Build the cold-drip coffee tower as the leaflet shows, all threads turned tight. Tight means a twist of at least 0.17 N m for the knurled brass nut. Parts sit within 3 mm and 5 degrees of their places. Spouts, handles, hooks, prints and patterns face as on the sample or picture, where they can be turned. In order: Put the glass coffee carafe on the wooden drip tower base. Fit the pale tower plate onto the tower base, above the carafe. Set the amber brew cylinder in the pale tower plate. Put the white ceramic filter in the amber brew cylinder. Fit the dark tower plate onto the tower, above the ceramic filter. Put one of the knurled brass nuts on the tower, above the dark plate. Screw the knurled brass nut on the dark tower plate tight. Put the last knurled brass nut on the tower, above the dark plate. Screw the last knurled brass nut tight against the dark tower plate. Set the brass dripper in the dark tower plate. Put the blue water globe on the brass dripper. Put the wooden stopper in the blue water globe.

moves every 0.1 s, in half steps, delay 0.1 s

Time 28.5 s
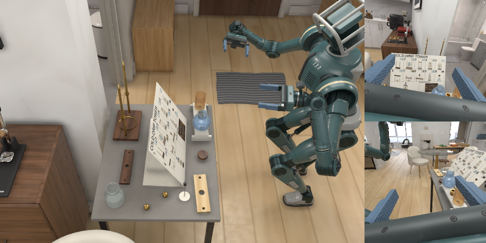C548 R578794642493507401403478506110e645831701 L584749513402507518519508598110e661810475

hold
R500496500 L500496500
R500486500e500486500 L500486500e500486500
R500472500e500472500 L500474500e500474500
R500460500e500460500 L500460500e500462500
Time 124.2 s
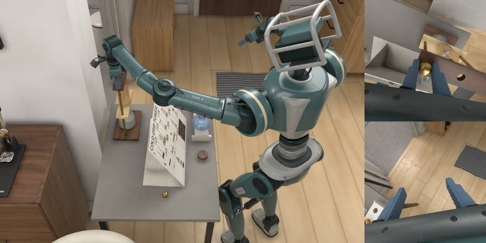C548 R590782653458577549575499566077e680771619 L437773549501600501494499600024e491733499

L500500500500606500500
L500500500500608500500
L500500500500606500500
L500500500500604500500
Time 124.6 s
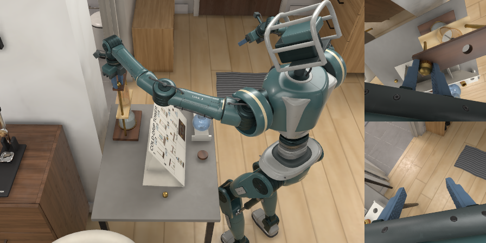C548 R590782653458577549575499566077e680771619 L437773549501600501566498575024e491733499

L500500500500606500500
L500500500500606500500
L500500500500606500500
L500500500500606500500
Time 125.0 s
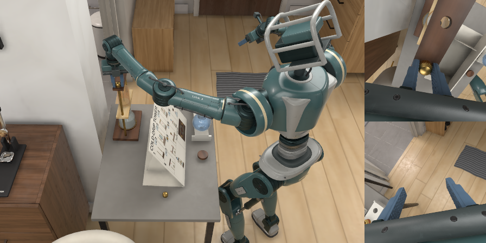C548 R590782653458577549575499566077e680771619 L437773549501600501600499509024e491733499

L500500500500606500500
L500500500500606500500
L500500500499606501500
L500500500499606501500
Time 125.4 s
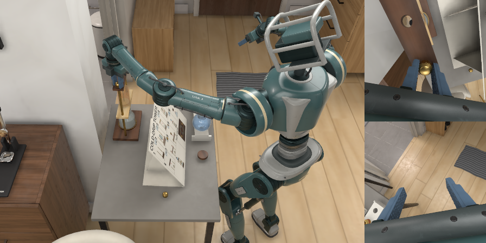C548 R590782653458577549575499566077e680771619 L437773549501600501578500437024e491733499

L500500500500606500500
L500500500500606500500
L500500500500606500500
L499500501500606500500
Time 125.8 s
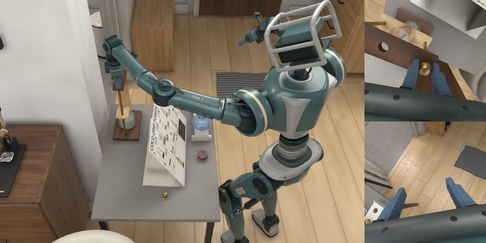C548 R590782653458577549575499566077e680771619 L437773549501600501512501401024e491733499

L499500501500598500510
L499500501500564500500
L500500500
hold
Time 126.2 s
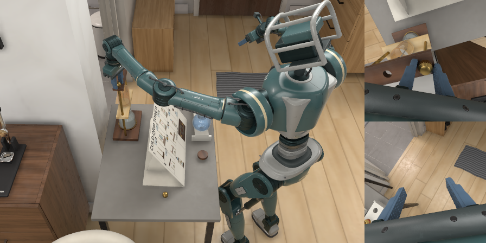C548 R590782653458577549575499566077e680771619 L437773549501600501450502414034e491733499

hold
hold
L500500500500458500500
L500500500500416500500
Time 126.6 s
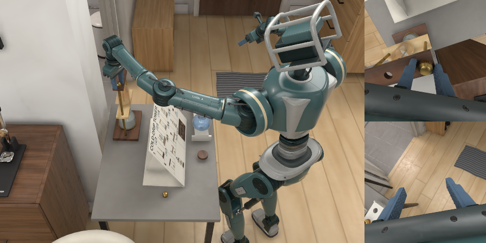C548 R590782653458577549575499566077e680771619 L437773549501600501448502414034e491733499

L500500500500396500500
L500500500500394500500
L500500500500396500500
L500500500500394500500
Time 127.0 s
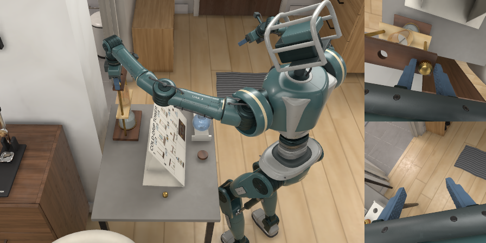C548 R590782653458577549575499566077e680771619 L437773549501600501513501401034e491733499

L500500500500396500500
L500500500500394500500
L500500500500394500500e501494499
L500500500500394500500
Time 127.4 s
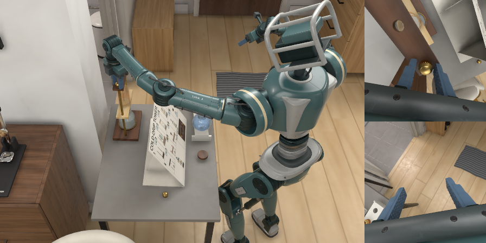C548 R590782653458577549575499566077e680771619 L437773549501600501578500437034e491733499

L500500500501396501500
L500500500501396501500
L500500500500396500500
L500500500500394500500
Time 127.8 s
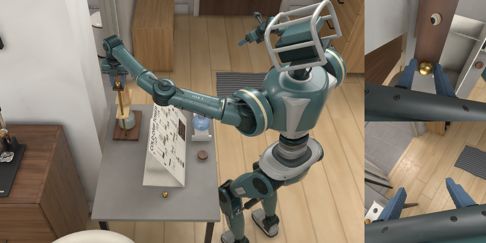C548 R590782653458577549575499566077e680771619 L437773549501600501600499508034e491732499

L500500500500396500500
L500500500500394500500
L500500500500394500500
L500500500500396500500
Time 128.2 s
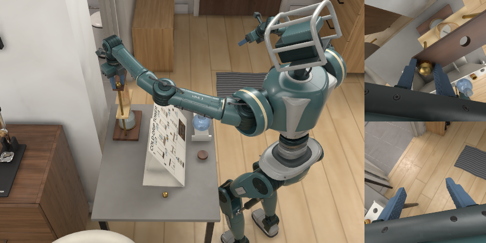C548 R590782653458577549575499566077e680771619 L437773549501600501566499575034e491732499

L500500500500396500500
L500500500500396500500
L500500500500394500500
L500500500500394500500
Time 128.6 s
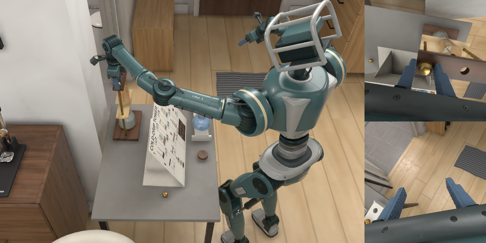C548 R590782653458577549575499566077e680771619 L437773549501600501496499600034e491733499

L500500500500396500500
L500500500500402500500
L500500500500438500500
L500500500500476500500
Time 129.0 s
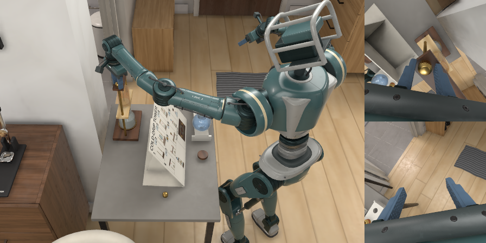C548 R590782653458577549575499566077e680771619 L437773549501600501429500570034e491733500

hold
L500500500499500501466
hold
hold
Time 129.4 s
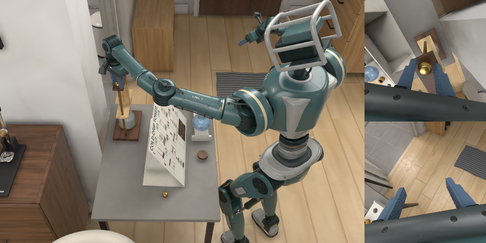C548 R590782653458577549575499566077e680771619 L437773549501600501422501562034e491733500

hold
hold
hold
L500500500501546499500
L500500500501592499500
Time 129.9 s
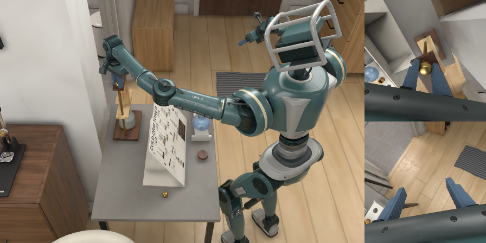C548 R590782653458577549575499566077e680771619 L437773549501600500422501562023e491733499

L500500500500612500500
L500500500500614500500
L500500500500612500500
L500500500500614500500
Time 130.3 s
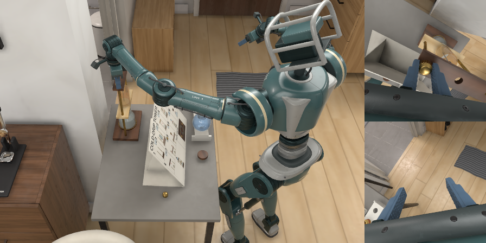C548 R590782653458577549575499566077e680771619 L437773549501600501483499599023e491733499

L500500500500612500500
L500500500500614500500
L500500500500614500500
L500500500500614500500
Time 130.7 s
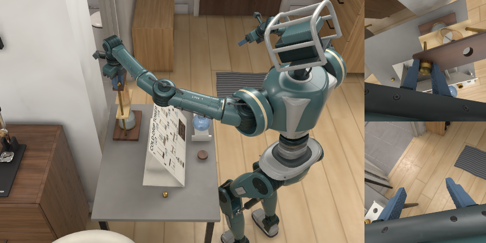C548 R590782653458577549575499566077e680771619 L437773549501600501561499579023e491733499

L500500500500614500500
L500500500500612500500
L500500500500612500500
L500500500500614500500
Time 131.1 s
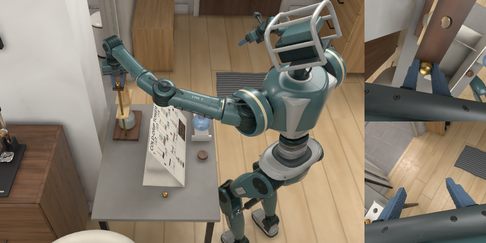C548 R590782653458577549575499566077e680771619 L437773549501600501600499509023e491733499

L500500500499614501500
L500500500499614501500
L500500500500614500500
L500500500500614500500
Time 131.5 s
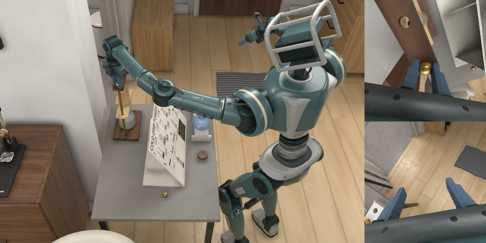C548 R590782653458577549575499566077e680771619 L437773549501600501574500433023e491733499

L500500500500614500500
L500500500500614500500
L500500500499614501500
L500500500499606501511
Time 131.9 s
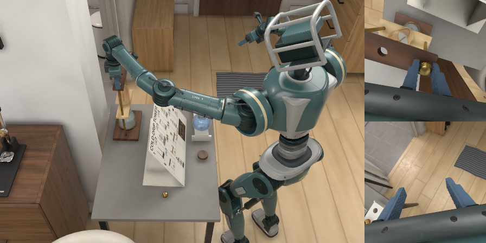C548 R590782653458577549575499566077e680771619 L437773549501600501501501400023e491733499

L500500500499568499500
L500500500499526499500
hold
hold
